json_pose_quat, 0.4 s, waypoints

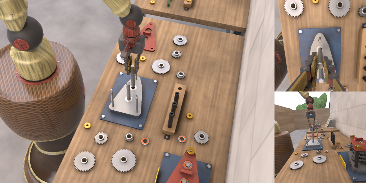R 422 -33 1001, 1 0 -100, 94 -34 1, 14. Camera 385 -898 2018, 4 59 -80, 100 -6 0
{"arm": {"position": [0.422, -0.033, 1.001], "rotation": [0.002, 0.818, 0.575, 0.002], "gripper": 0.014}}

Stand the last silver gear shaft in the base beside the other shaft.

{"arm": {"position": [0.423, -0.033, 0.983], "rotation": [0.001, 0.818, 0.575, 0.002], "gripper": 0.000}}
